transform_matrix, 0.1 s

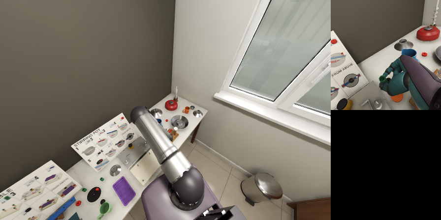R 571 -11 142, 39 65 -65, 86 -51 0, 7, tips 15 31 125, 16 61 125, 7 45 63, -10 42 57, -22 41 51. Base. Camera 15 117 988, 63 -32 -71, -46 -89 0
matrix: 0.328 0.859 0.394 0.571 0.556 -0.512 0.654 -0.011 0.763 0.005 -0.646 0.142; gripper: 0.007; thumb: 0.015 0.031 0.125; index: 0.016 0.061 0.125; middle: 0.007 0.045 0.063; ring: -0.010 0.042 0.057; little: -0.022 0.041 0.051
base: 0.000 0.000 0.000

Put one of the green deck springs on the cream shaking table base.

matrix: 0.267 0.908 0.324 0.499 0.585 -0.420 0.694 -0.038 0.766 0.004 -0.643 0.136; gripper: 0.000; thumb: 0.016 0.044 0.121; index: 0.017 0.049 0.122; middle: 0.007 0.044 0.063; ring: -0.010 0.042 0.056
